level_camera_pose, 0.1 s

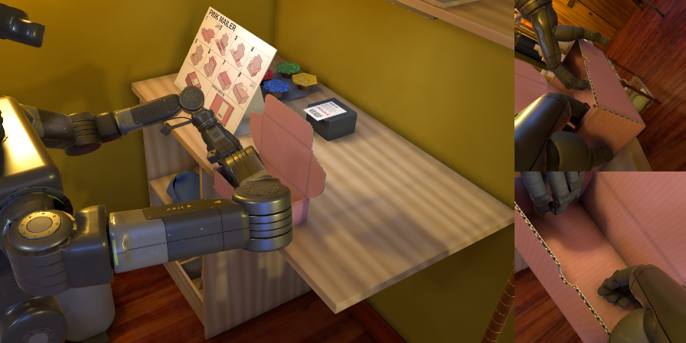R 28 874 1022, -10 99 -10, 58 14 80, 79, tips 15 -1 124, 21 94 126, 4 93 125, -13 95 122, -28 96 107. L -44 867 1195, 33 94 4, -50 14 85, 13, tips 17 -46 125, 21 -72 125, 4 -75 125, -12 -71 122, -28 -82 109. Base. Camera 1797, 2 58 81, 100 -4 0
R507718506490599490558514580079t500500500i500500500m500500500r500500500l500500500 L489717549533594504450514585013t500500500i500500500m500500500r500500500l500500500 B500500500

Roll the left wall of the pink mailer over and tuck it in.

R506723504486598486557520580088i501499501m501519500r500501500l500501500 L489715548534593515449506586000t499490497m500500499
